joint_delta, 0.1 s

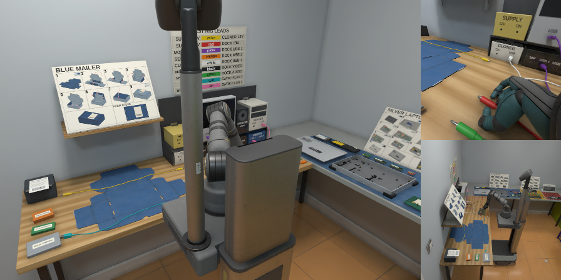R joints 26 59 -25 106 -87 -68 74, 407 -160 -5, -1 58 -82, 100 1 -1, 12, tips 14 22 90, 15 57 91, 5 36 61. Torso joints 580. Base. Camera -640 434 753, 80 -45 -40, -49 -87 -1

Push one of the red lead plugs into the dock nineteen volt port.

R502498498505499498496503t500497501i499503501m500500502
